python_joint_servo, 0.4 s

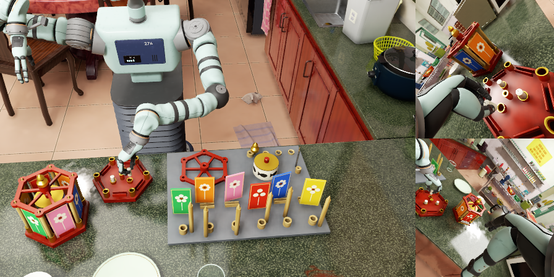R joints 146 117 -93 129 -113 105 -170, 387 -341 353, 0 0 -100, 100 0 0, 81, tips 13 -10 103, 18 89 104, 3 90 105. L joints 78 27 -52 82 80 -78 39, 591 -40 81, -1 0 -100, -68 73 1, 7, tips 13 -31 104, 19 -50 104, 3 -50 101. Torso joints 175. Base. Camera 1485 156 1036, -73 6 -68, 8 100 0
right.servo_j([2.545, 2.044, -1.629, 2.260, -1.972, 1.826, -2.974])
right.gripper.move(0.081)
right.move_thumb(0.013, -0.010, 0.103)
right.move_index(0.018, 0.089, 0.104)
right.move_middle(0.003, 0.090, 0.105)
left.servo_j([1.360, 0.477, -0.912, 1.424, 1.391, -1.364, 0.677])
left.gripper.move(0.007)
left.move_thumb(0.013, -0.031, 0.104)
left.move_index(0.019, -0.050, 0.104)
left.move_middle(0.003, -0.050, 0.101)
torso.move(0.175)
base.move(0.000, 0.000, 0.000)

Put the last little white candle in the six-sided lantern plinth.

right.servo_j([2.545, 2.044, -1.630, 2.260, -1.971, 1.825, -2.974])
left.servo_j([1.342, 0.450, -0.921, 1.397, 1.350, -1.329, 0.660])
left.gripper.move(0.000)
left.move_thumb(0.013, -0.037, 0.102)
left.move_index(0.018, -0.047, 0.103)
left.move_middle(0.003, -0.047, 0.100)
